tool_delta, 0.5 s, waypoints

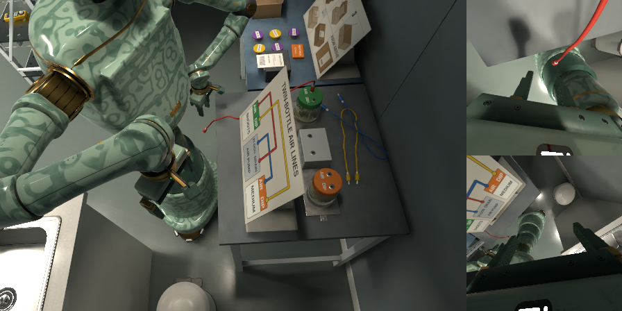R -161 638 251, 0 100 0, -45 0 -89, 110. L -177 1092 800, -2 100 -7, -41 -7 -91, 44. Base. Camera 1959, -4 89 46, 100 5 0

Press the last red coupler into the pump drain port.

R500500500 L456515572487534517500 B500500500
